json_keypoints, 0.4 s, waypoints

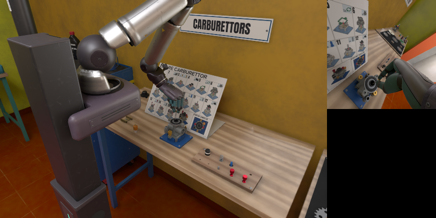R 387 -53 159, 1 -4 -100, 25 -97 4, 0, tips 15 37 124, 16 55 126, 6 43 71, -10 41 63, -22 40 57. Base. Camera -316 -592 657, 66 58 -48, 65 -76 -2
{"arm": {"points": [385.5, -48.8, 279.1, 384.3, -43.8, 158.8, 389.3, -63.1, 159.6], "thumb": [15.2, 37.1, 124.0], "index": [16.4, 55.1, 125.9], "middle": [6.4, 43.4, 70.7], "ring": [-10.0, 40.8, 62.8], "little": [-21.6, 39.7, 56.7]}, "base": [0.0, 0.0, 0.000]}

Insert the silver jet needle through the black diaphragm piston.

{"arm": {"points": [382.4, -38.2, 267.0, 384.3, -42.7, 146.6, 389.4, -62.1, 149.1], "thumb": [15.2, 38.7, 123.1], "index": [16.7, 52.8, 125.2], "middle": [6.4, 43.3, 71.4], "ring": [-10.1, 41.0, 62.7], "little": [-21.0, 39.9, 57.3]}}
